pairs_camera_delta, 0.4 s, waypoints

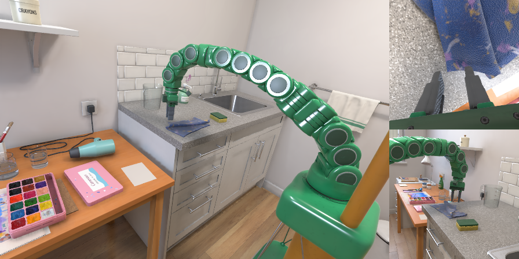R -131 -70 1083, -12 93 35, 32 37 -87, 34. Camera 1340, 13 -91 -40

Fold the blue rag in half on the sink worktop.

position x=+7 y=+23 z=+11 rotation rx=-1.2 ry=+4.3 rz=+1.7
